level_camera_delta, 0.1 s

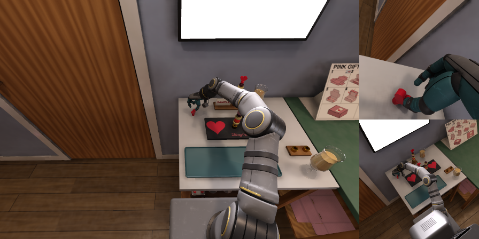R 75 631 624, 0 100 0, -80 0 60, 15, tips 13 20 105, 13 58 105, 5 36 62. Base. Head -1 50. Camera 696, 0 76 65, 100 0 0

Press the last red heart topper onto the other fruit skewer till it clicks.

R501502501500500500501t500500500i500500500m500500501 B500500500
